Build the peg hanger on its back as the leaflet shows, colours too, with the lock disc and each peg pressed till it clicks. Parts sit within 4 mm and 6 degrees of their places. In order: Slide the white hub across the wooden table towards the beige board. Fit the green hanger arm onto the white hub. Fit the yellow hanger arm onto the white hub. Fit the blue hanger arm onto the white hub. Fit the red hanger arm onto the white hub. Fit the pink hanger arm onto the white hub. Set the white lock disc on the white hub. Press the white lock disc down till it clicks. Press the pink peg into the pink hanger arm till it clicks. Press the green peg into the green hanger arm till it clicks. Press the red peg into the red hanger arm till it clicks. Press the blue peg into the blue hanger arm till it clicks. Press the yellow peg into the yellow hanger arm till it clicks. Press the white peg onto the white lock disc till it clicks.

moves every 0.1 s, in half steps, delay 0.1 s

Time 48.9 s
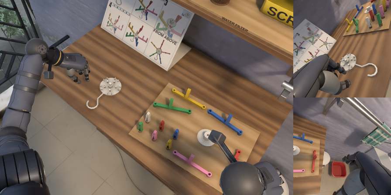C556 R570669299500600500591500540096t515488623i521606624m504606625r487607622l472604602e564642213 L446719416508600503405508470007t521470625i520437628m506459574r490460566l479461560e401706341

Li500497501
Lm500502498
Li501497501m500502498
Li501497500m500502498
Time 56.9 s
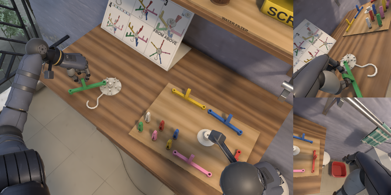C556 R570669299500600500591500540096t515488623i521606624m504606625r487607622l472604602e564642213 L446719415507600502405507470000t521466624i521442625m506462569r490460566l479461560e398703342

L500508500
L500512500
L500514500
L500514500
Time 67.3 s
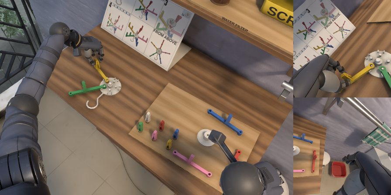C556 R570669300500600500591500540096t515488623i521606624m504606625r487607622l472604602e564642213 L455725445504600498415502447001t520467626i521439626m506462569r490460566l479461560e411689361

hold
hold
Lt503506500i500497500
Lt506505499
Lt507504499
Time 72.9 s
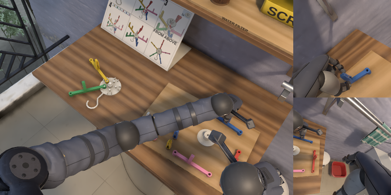C556 R570669299500600500591500540096t515488623i521606624m504606625r487607622l472604602e563642213 L587724380506600502434505425007t520471625i521434626m506462569r490460566l479461560e491691341

Li501503500
Lt500499500i500505499
hold
Li500505499
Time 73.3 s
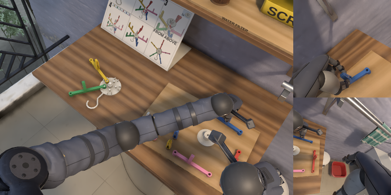C556 R570669299500600500591500540096t515488623i521606624m504606625r487607622l472604602e563642213 L588724380506600502434505425002t520468625i522439626m506462569r490460566l479461560e491691341

Lt500498500
Lt500496500
Lt501494500
Lt502493499
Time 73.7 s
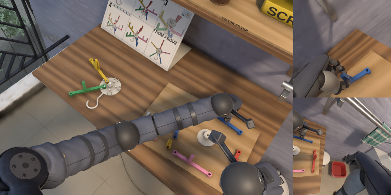C556 R570669299500600500591500540096t515488623i521606624m504606625r487607622l472604602e563642213 L587723380506600502434505425001t520467625i522440626m506462569r490460566l479461560e491691341

Lt502493498
L498496501
L496476501
L488456502
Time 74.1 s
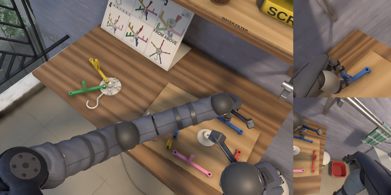C556 R570669299500600500591500540096t515488623i521606624m504606625r487607622l472604602e563642213 L587722380506600502434505425000t521466625i522438626m506462569r490460566l479461560e491691341

L452452506500506500500
L412460512500512500500
L384466519500518500500
L376468519500522500500e389528553
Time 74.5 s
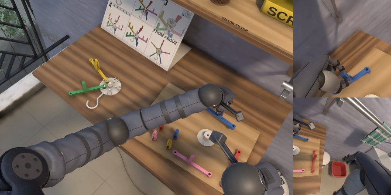C556 R571669299500600500591500540096t515488623i521606624m504606625r487607622l472604602e564642213 L575713382506600502430506429000t521465625i522438626m506462569r490460566l479461560e483695346

L374470518501526502500
L374468518501528502500
L376468517500530500500
L376470519500532500500
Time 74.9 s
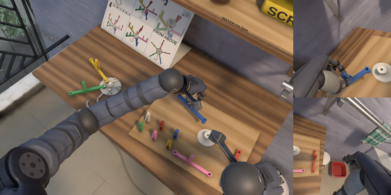C556 R570669299500600500591500541096t515488623i521606624m504606625r487607622l472604602e564642213 L548707386507600502418507444000t521465625i522438626m506462569r490460566l479461560e459699356

L374474520500532500500
L374476520500532500500
L374484518500532500500
L374494518500532500500e395494484
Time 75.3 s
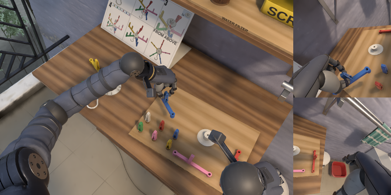C556 R570669300500600500591500541096t515488623i521606624m504606625r487607622l472604602e564642213 L522702390508600501407508464000t521465625i522438626m506462569r490460566l479461560e433696362

L372504518500532500500e411508471
L372512520500530500500e426516462
L376526519500528500500e436524455
L380542518500526500500
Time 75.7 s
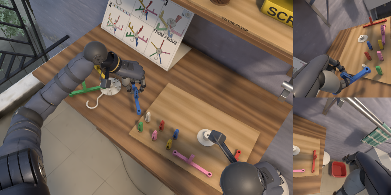C556 R570669299500600500591500540096t515488623i521606624m504606625r487607622l472604602e564642213 L495703394509600500401509486000t521465625i522438626m506462569r490460566l479461560e413698356

L388552518500520500500
L402554515501516502500
L434554510501510502500
L468548506
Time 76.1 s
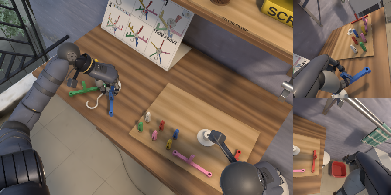C556 R570669299500600500591500540096t515488623i521606624m504606625r487607622l472604602e564642213 L473713397509600500400509500000t521465625i522438626m506462569r490460566l479461560e403703346

L490530503
L498510501
hold
hold
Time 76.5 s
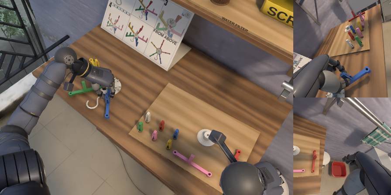C556 R570669299500600500591500540096t515488623i521606624m504606625r487607622l472604602e564642213 L471719397508600500400508501000t521465625i522438626m506462569r490460566l479461560e402705343

hold
L500506500501504504500
L498512501504506505500
L498514501
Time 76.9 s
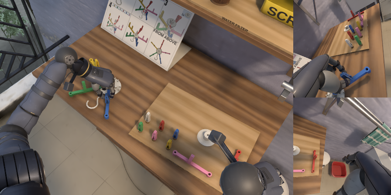C556 R570669299500600500591500540096t515488623i521606624m504606625r487607622l472604602e564642213 L471720397507600500400507503000t521465625i522438626m506462569r490460566l479461560e402705343

L499512498
L499510498
L500512500500502500500
L500514500
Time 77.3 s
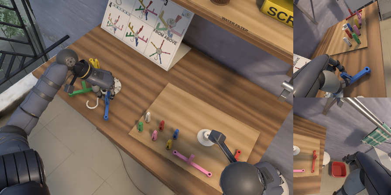C556 R570669299500600500591500540096t515488623i521606624m504606625r487607622l472604602e564642213 L471723397506600501400506504000t521465625i522438626m506462569r490460566l479461560e401705342

L500512500
L500510500
L500508500
hold
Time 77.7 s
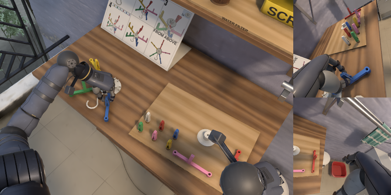C556 R570669299500600500591500540096t515488623i521606624m504606625r487607622l472604602e564642213 L471725397506600501400506504000t521465625i522438626m506462569r490460566l479461560e401706342

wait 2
Lt504506500i500497500
Lt506505499
Lt506505499
Lt500506500i500497500
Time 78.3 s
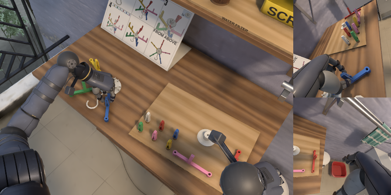C556 R570669299500600500591500540096t515488623i521606624m504606625r487607622l472604602e564642213 L471725397506600501400506504006t526470624i522436626m506462569r490460566l479461560e402706341

Lt496504501i499497500
Lt495502501
Lt496500500
hold
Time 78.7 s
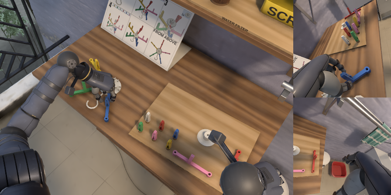C556 R570669299500600500591500540096t515488623i521606624m504606625r487607622l472604602e564642213 L471725397506600501400506504011t522474625i521433626m506462569r490460566l479461560e402706341

hold
Li500500499
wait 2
L499478498
L505454496
L529442485502500499500
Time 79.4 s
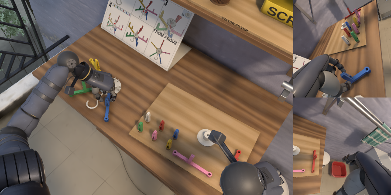C556 R570669299500600500591500540096t515488623i521606624m504606625r487607622l472604602e564642213 L471724397506600501400506504011t521473624i521433625m506462569r490460566l479461560e401705342

L558446470504504501500
L586462453506508500500
L604478443510510499500
L609488439512512498500
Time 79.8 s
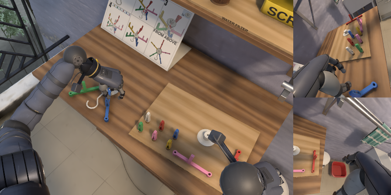C556 R570669299500600500591500540096t515488623i521606624m504606625r487607622l472604602e564642213 L482713392506600504400506507011t521473624i521433625m506462569r490460566l479461560e405703347

L611490439514516498500
L611490439514516498500
L611492439515516495500e567500528
L611494439515518495500e579506520
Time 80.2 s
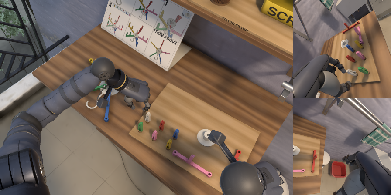C556 R570669299500600500591500540096t515488623i521606624m504606625r487607622l472604602e564642213 L508710377507599514402504520011t521473624i521433625m506462569r490460566l479461560e418701356

L611496439515518495500e588508513
L611496439517518493500e592510505
L611500439517518493500e597514495
L611500439517518493500e601514488
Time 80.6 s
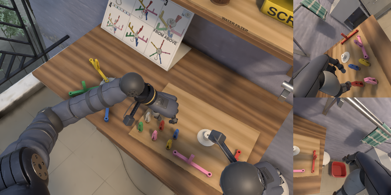C556 R570669299500600500591500540096t515488623i521606624m504606625r487607622l472604602e564642213 L532710365513596524406505533011t521473624i521433625m506462569r490460566l479461560e438702357

L613502438514518491500e600512480
L613504438514518491500e598510472
L611504439514518491500
L611506439514516491500
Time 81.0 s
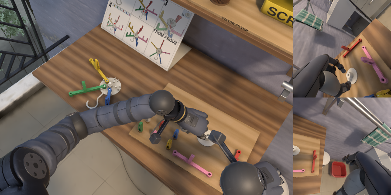C556 R570669299500600500591500540096t515488623i521606624m504606625r487607622l472604602e563642213 L556710352521592532411505545011t521473624i521433625m506462569r490460566l479461560e459704352

L611508439512516492500
L606508442510514493500
L593510448509510495500
L567516460505506496500
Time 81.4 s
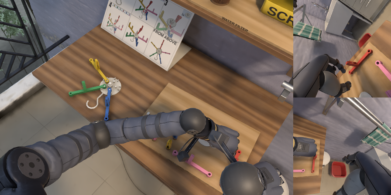C556 R570669299500600500591500540096t515488623i521606624m504606625r487607622l472604602e564642213 L578711340529588537416504554011t521473624i521433625m506462569r490460566l479461560e477702344

L544520474503504497500
L522516489
hold
L500500500
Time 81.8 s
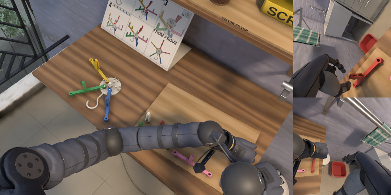C556 R570669299500600500591500540096t515488623i521606624m504606625r487607622l472604602e564642213 L587714336531587539418504557011t521473624i521433625m506462569r490460566l479461560e481702341

hold
L500502500
L500516500
L500532500
L499538498
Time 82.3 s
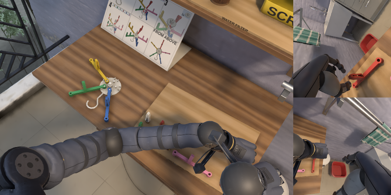C556 R570669299500600500591500540096t515488623i521606624m504606625r487607622l472604602e564642213 L587717336531587539418504556011t521473624i521433625m506462569r490460566l479461560e480703340

L499532498
L500520500
L500512500
hold
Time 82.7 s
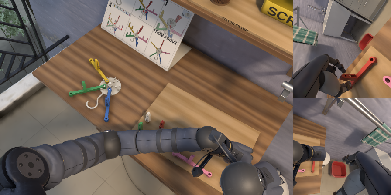C556 R570669299500600500591500540096t515488623i521606624m504606625r487607622l472604602e564642213 L587722336531587539418504556011t521473624i521433625m506462569r490460566l479461560e479705339

L498502501
hold
hold
Lt499494500i500503500
Li501503500
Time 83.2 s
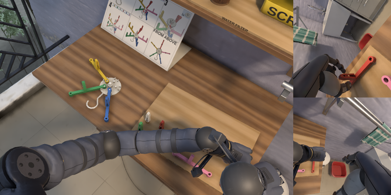C556 R570669299500600500591500540096t515488623i521606624m504606625r487607622l472604602e564642213 L587723336531587539418504557011t521473624i521433625m506462569r490460566l479461560e478705339

Lt499494500i501503500
Li500503500
Li500503500
Li500503500
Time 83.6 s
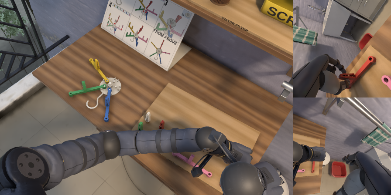C556 R570669299500600500591500540096t515488623i521606624m504606625r487607622l472604602e564642213 L587723336531587539418504557002t520467625i522437625m506462569r490460566l479461560e478705339

Li500503500
hold
Li499503500
Lt500497500
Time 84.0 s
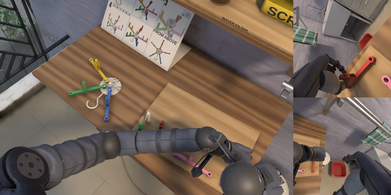C556 R570669299500600500591500540096t515488623i521606624m504606625r487607622l472604602e564642213 L587723336531587539418504557002t520468625i522439626m506462569r490460566l479461560e478705339

Lt501496500i499503500
Li500504499
L500496500t502495499
L498476501
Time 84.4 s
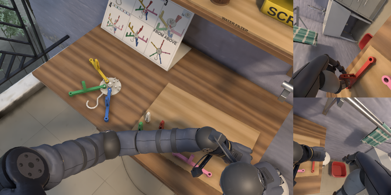C556 R570669299500600500591500540096t515488623i521606624m504606625r487607622l472604602e564642213 L587723336531587539418504557001t520467625i522439626m506462569r490460566l479461560e478705340

L494452506
L473436529
L450430555
L432428573498502499500
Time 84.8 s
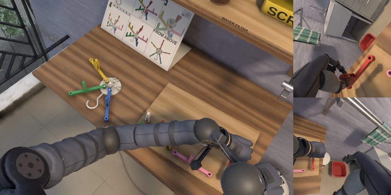C556 R571669299500600500591500540096t515488623i521606624m504606625r487607622l472604602e564642213 L583712340531587539418504557001t521467625i522439626m506462569r490460566l479461560e478702343

L425434582
L418452588498502501500e437484548
L415470591
L414486593
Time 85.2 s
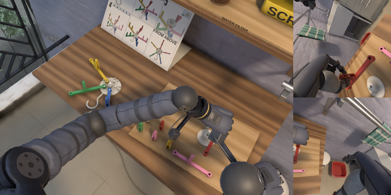C556 R570669299500600500591500541096t515488623i521606624m504606625r487607622l472604602e564642213 L564700360532587537419506558001t521467625i522439626m506462569r490460566l479461560e463697356

L412498596498502501500
L410504597
L411504598498502501500
L410502597e426482518
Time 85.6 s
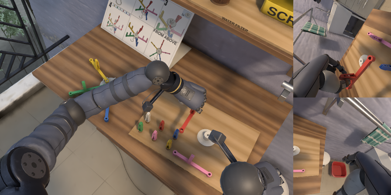C556 R570669300500600500591500540096t515488623i521606624m504606625r487607622l472604602e564642213 L547700378533587536419506559001t521467625i522439626m506462569r490460566l479461560e448695362

L412502596500502500500e435484512
L412504596501504502500
L410506597
L410512595498502501500
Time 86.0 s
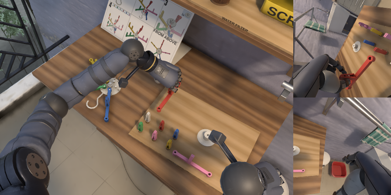C556 R570669299500600500591500540096t515488623i521606624m504606625r487607622l472604602e564642213 L526700401534587535421506561001t521467625i522439626m506462569r490460566l479461560e431690366

L412520594
L414526593
L414528593501502502500
L414530593
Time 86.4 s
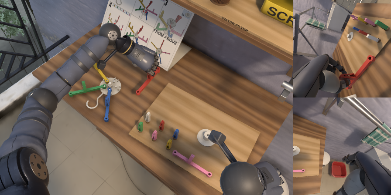C556 R570669299500600500591500540096t515488623i521606624m504606625r487607622l472604602e564642213 L510705419534588533421508561001t521467625i522439626m506462569r490460566l479461560e425687366

L416528593500502500500
L420532587
L429534576
L453540550
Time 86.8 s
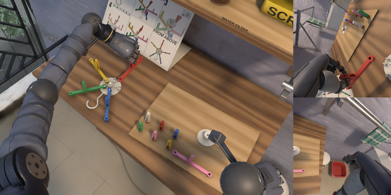C556 R570669300500600500591500540096t515488623i521606624m504606625r487607622l472604602e564642213 L492711438536588532422508562001t521467625i522439626m506462569r490460566l479461560e427681370

L476542524
L494528508
L499510502501500502500
hold
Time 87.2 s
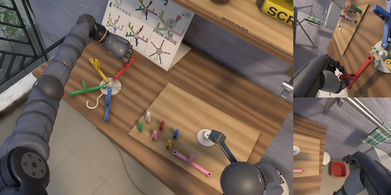C556 R570669300500600500591500540096t515488623i521606624m504606625r487607622l472604602e564642213 L487718444535588533422508562001t521467625i522439626m506462569r490460566l479461560e431678371

hold
L502504499504502507500
L504510499508504512500
L503510497
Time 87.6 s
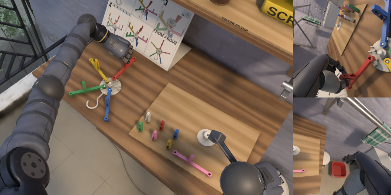C556 R570669300500600500591500540096t515488623i521606624m504606625r487607622l472604602e564642213 L487719444531588535423502564001t521467625i522439626m506462569r490460566l479461560e432678371

L499510498
L500510500
L500512500
L500512500
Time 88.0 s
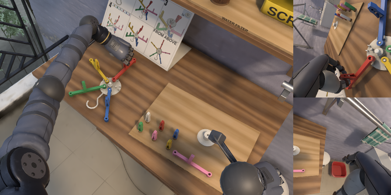C556 R570669299500600500591500540096t515488623i521606624m504606625r487607622l472604602e564642213 L487721443531589535423501564001t521467625i522439626m506462569r490460566l479461560e432678371

L500512500
L500510500
L499508498
L499504498
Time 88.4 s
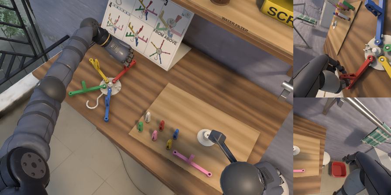C556 R570669299500600500591500540096t515488623i521606624m504606625r487607622l472604602e564642213 L487724443531589535423501564001t521467625i522439626m506462569r490460566l479461560e433679371

L500502500
hold
hold
Lt502506500i500497500
Lt504506500
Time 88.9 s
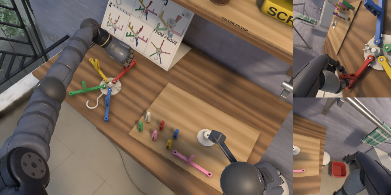C556 R570669299500600500591500540096t515488623i521606624m504606625r487607622l472604602e564642213 L487724443531589535423501564001t521467625i522439626m506462569r490460566l479461560e433679371

Lt506505499
Lt501506500i500497500
Lt497503500i499497500
Lt495501500
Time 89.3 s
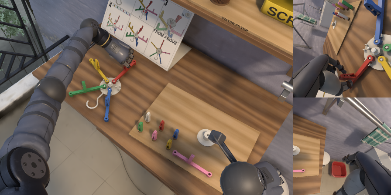C556 R570669299500600500591500540096t515488623i521606624m504606625r487607622l472604602e564642213 L487725443531589535423501564009t526473625i522436626m506462569r490460566l479461560e433679371

Li500498500
Lt498499500
hold
hold
L500474500
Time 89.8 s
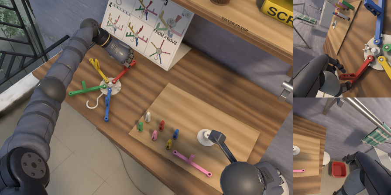C556 R570669299500600500591500540096t515488623i521606624m504606625r487607622l472604602e564642213 L487725443531589535423501564011t521474625i521433626m506462569r490460566l479461560e433679371

L498450494
L491432471500502500500
L482430443500506500500e426516483
L474430416500512500500e416522473
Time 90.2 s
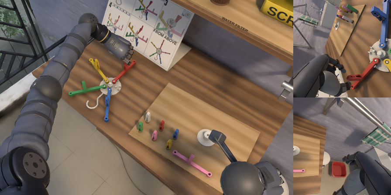C556 R571669300500600500591500540096t515488623i521606624m504606625r487607622l472604602e564642213 L487716441531589535423501564011t521474625i521433626m506462569r490460566l479461560e428679371

L473436397498518501500
L476442388498524501500
L481448384498530499500
L489454384498534499500
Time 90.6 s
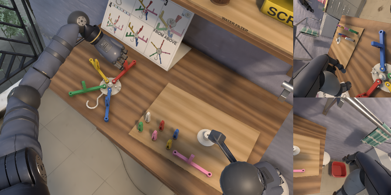C556 R570669299500600500591500541096t515488623i521606624m504606625r487607622l472604602e563642213 L482702421534588531432501573011t521474625i521433626m506462569r490460566l479461560e412684364

L494460387498536501500e468504485
L505472386496540501500e464486490
L513484387496544501500e467476495
L525492392496546499500e482476503
